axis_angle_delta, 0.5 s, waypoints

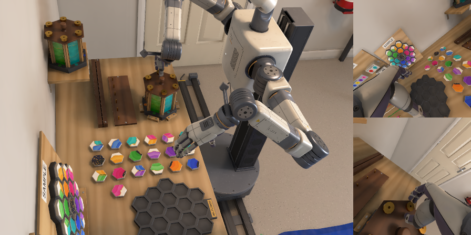R 439 -25 163, 0 0 -100, -3 -100 0, 35, tips 15 22 124, 24 72 125, 6 71 125, -10 40 66, -21 38 59. L 429 499 308, 0 0 -100, -100 0 0, 96, tips 15 12 123, 21 -106 124, 4 -106 125, -13 -107 122, -28 -104 102. Base. Camera 723 1140 1197, -22 -64 -74, -97 21 11

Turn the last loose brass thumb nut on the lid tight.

right position: 0.0 -0.1 1.0; rotation: 0.00 0.00 1.00 38.5; gripper: 3.4; thumb: 0.0 0.0 0.0; index: 0.0 0.0 0.0; middle: 0.0 0.0 0.0; ring: 0.0 0.0 0.0; little: 0.0 0.0 0.0
base: 0.0 0.0 0.0
